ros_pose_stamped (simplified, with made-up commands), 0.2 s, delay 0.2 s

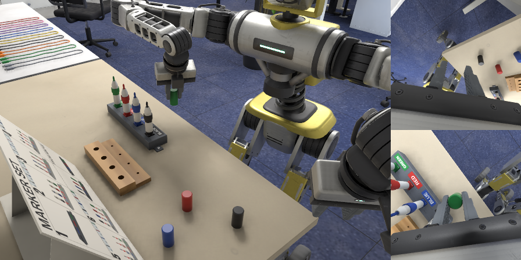R 239 -244 122, -21 -31 -93, -82 57 0, 25. L 453 322 210, -31 -22 -92, 58 -82 0, 35. Base. Camera 854 387 601, -62 -54 -57, -66 75 1
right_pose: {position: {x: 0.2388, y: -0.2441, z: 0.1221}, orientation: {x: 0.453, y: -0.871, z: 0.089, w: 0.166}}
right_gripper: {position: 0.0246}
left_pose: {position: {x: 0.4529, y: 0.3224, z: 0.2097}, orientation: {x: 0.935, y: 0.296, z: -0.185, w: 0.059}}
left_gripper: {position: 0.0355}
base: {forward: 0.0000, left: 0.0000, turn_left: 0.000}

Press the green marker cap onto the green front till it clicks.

right_pose: {position: {x: 0.2624, y: -0.3102, z: 0.1847}, orientation: {x: 0.558, y: -0.808, z: 0.112, w: 0.157}}
right_gripper: {position: 0.0163}
left_pose: {position: {x: 0.4527, y: 0.3221, z: 0.2100}, orientation: {x: 0.935, y: 0.296, z: -0.185, w: 0.059}}
base: {forward: 0.0001, left: -0.0001, turn_left: 0.000}
